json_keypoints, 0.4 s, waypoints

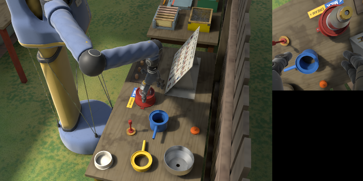R 631 -394 199, 0 0 -100, 60 80 0, 138, tips 0 -81 177, 15 79 178, -15 80 178. Base. Camera 698 -1681 1507, -9 70 -71, 100 9 -4
{"arm": {"points": [631.3, -394.2, 318.6, 583.8, -457.2, 198.4, 678.3, -330.1, 198.8], "thumb": [0.0, -81.4, 176.7], "index": [15.2, 79.2, 178.0], "middle": [-15.2, 79.6, 177.9]}, "base": [0.0, 0.0, 0.000]}

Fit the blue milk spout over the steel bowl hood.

{"arm": {"points": [669.3, -478.6, 267.8, 607.5, -529.0, 147.8, 731.3, -428.8, 147.7], "thumb": [0.0, -81.5, 176.7], "index": [15.2, 79.7, 177.9], "middle": [-15.2, 80.0, 177.8]}, "base": [0.1, 0.1, 0.000]}
